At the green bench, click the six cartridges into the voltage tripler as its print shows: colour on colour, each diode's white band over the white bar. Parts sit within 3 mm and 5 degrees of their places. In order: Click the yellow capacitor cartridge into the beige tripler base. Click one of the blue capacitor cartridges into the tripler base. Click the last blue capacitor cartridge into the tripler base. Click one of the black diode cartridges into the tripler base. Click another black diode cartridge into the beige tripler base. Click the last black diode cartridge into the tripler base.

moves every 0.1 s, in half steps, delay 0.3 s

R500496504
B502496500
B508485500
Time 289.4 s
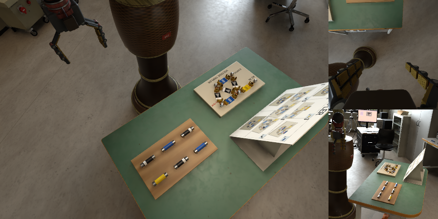C561 R423613377500600500421500439132e452476451

R500498500 B515470500
B521458500
R493504489 B524451500
B525450501
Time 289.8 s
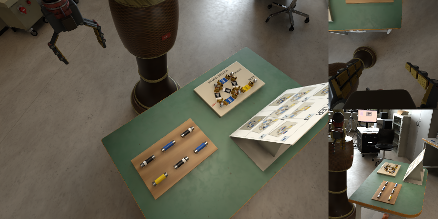C561 R421612374500600499421499439132e450476448

B523455501
B518465500
B510479500
hold
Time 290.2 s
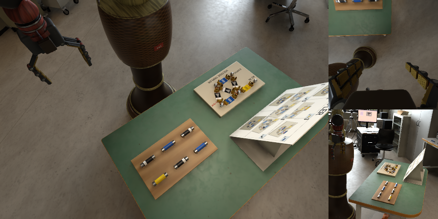C561 R411614352500600500421500439132e441476429

hold
hold
hold
hold
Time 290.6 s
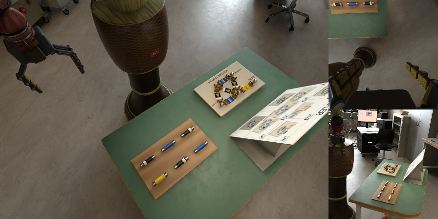C561 R408613346500600500421500439132e437475422

hold
hold
hold
hold
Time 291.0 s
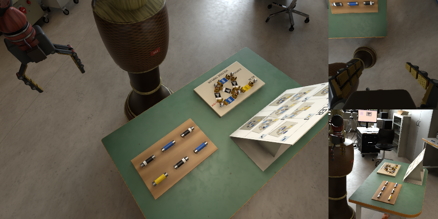C561 R408613346500600500421500439132e437476420

hold
R511500491500500500460
R526504479500498500460
R548508459500488500460
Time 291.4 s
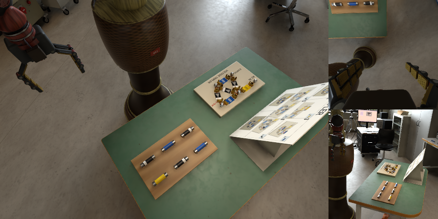C561 R408613346500600500421500439132e437476421

R566512444500476500500
R583518432500466500500
R590524425498458500460
R592528423498454498460
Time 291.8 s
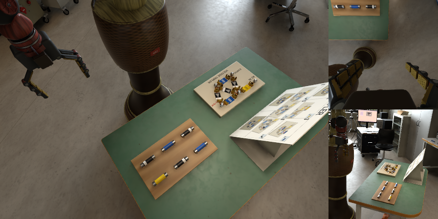C561 R415615340500600501424500435131e438477417

R592530423498454498460
R592534423498454498460
R592538423496452498460
R590540423496452498460
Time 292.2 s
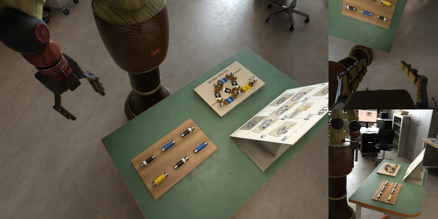C561 R433620324499600501446501416102e444483405

R590542425498454498460
R588548425498454498464
R588554427498452498500
R584558428496452500500
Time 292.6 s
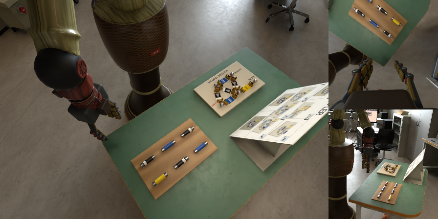C561 R452629308499600501477501403065e452493392

R582560430496454500500
R579568436496454498500
R575576437496454498500
R564582446498454498500
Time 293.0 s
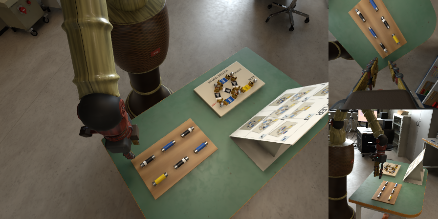C561 R470640292499600501510501401034e461507378

R553584455498458498500
R537578470496464498500
R524570482496470500500
R511552493496478500500
